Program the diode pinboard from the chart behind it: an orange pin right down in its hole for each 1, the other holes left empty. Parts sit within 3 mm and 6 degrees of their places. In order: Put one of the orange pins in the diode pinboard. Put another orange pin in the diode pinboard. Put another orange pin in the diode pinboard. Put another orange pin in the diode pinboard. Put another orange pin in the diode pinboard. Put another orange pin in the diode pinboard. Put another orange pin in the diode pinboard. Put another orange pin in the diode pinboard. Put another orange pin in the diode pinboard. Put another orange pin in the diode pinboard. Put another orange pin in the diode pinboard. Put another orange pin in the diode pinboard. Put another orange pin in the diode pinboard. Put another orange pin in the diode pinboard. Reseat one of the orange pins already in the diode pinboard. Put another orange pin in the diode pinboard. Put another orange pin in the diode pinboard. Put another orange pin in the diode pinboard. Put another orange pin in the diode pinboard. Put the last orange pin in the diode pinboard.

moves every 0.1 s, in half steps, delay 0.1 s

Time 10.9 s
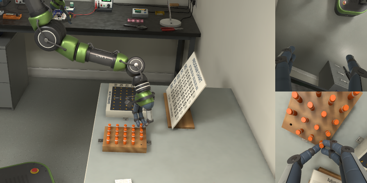C529 R517713569500600500441500581001t500490644i512512646m488506644e424632589 L388694815500600500409500459126t500575645i512426647m488426647e368618746

R472426531t500520489i500479490m500488494
R452442557i500478489
R435464577i500477489
R426484593t500517491i500476488
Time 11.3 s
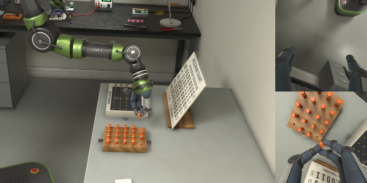C529 R513702574500600500441500581000t500493642i512512647m488500641e417634591 L388694815500600500409500459126t500575645i512426647m488426647e368618746

R421494598
R421498598
R421502596
R426510591
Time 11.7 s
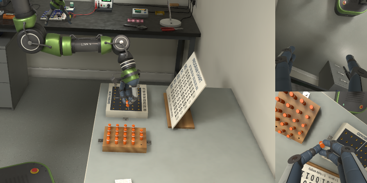C529 R500700590500600499441501581000t500493642i512512647m488500641e404637594 L388694815500600500409500459126t500575645i512426647m488426647e368618746

R433518579
R452526557
R470528535
hold
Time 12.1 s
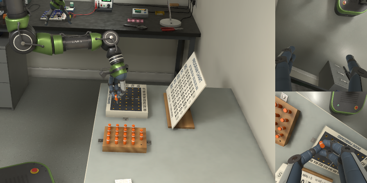C529 R489702605500600499441501581000t500493642i512512647m488500641e396638594 L388694815500600500409500459126t500575645i512426647m488426647e368618746

R496510504
hold
Rt500516492i500475487
hold
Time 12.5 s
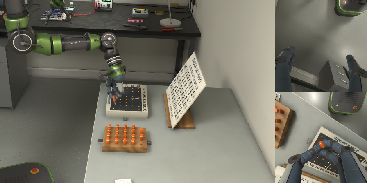C529 R487705607500600500441500581000t500493642i512512647m488500641e395638594 L388694815500600500409500459126t500575645i512426647m488426647e368618746

R498502498
R490510499
R484520502
R484524502
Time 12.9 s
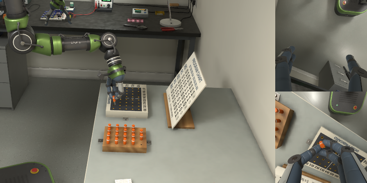C529 R487705607500600500441500581000t500493643i512512647m488500641e395638594 L388694815500600500409500459126t500575645i512426647m488426647e368618746

R492524501
R496522498
R500522498
R504526496
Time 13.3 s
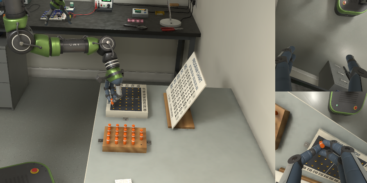C529 R485709607500600500441500581000t500493643i512512647m488500641e394638594 L388694815500600500409500459126t500575645i512426647m488426647e368618746

R509528495
R509532493
R507536495
R503530494
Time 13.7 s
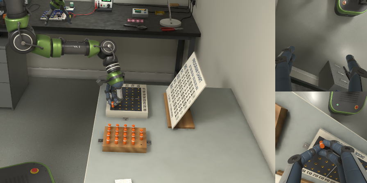C529 R486713607500600500441500581000t500493643i512512646m488499641e396638594 L387694815500600500409500459126t500575645i512426647m488426647e368618746

Rt500512495i500481491m500495498
R498512496t500504498i500493498m500498499
R498506496t500499500i500501501m500501500
R498500496t500498500i500502501m500502500
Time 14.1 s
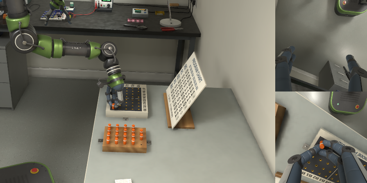C529 R487715607500600500441500581000t500492643i512512645m488500642e397638595 L387694815500600500409500459126t500575645i512426647m488426647e368618746

R498490498t500497500i500503501m500504500
R498468498t500496500i500503500m500505500
R501450494i500503500m500504500
R513436473t500498500
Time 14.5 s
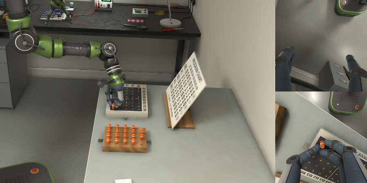C529 R487714607500600500441500581003t500489643i512516647m488503642e397638594 L388694815500600500409500459126t500575645i512426647m488426647e368618746

R530434447t500498501i500501500m500506502
R551450415t500496501m500508503
R568470395t500496502m500510504
R575488383t500496501m500508503
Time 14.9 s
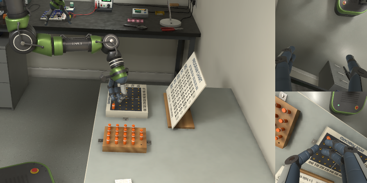C529 R491703600500600500441500581010t500486644i512518646m488509643e397638594 L387694815500600500409500458126t500575645i512426647m488426647e368618746

R577496380t500497501
R575500379m500503501
R573504381
R569516387
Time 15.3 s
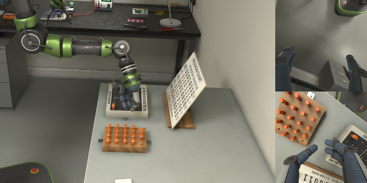C529 R504702580499600500441499581017t500482645i512518646m488516646e408636592 L388694815500600500409500459126t500575645i512426647m488426647e368618746

R561530400
R544542428
R524542460
R508530483
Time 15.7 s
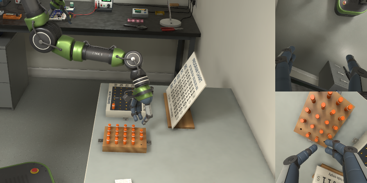C529 R515707563499600500441499581018t500482645i512518646m488517646e421633588 L388694815500600500409500459126t500575645i512426647m488426647e368618746

R500514496
hold
hold
hold
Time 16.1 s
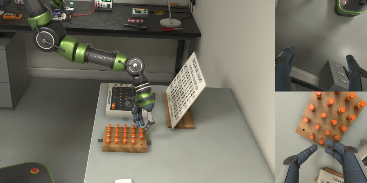C529 R517711561500600500441500581018t500482645i512518646m488517646e424632587 L388694815500600500409500459126t500575645i512426647m488426647e368618746

R498510500
R498522500t500503500i500496500m500497500
R498528500t500504500i500495500m500496500
R498526500
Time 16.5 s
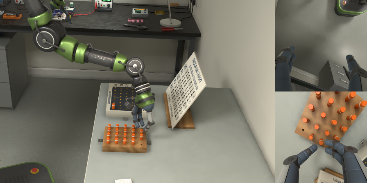C529 R517712561500600500441500581017t500482645i512517646m488516646e424632587 L388694815500600500409500459126t500575645i512426647m488426647e368618746

R498518500t500504500i500495500m500496500
Rt500501500i500498500m500499500
Rt500508497i500493498m500494498
Rt500501500i500498500m500499500
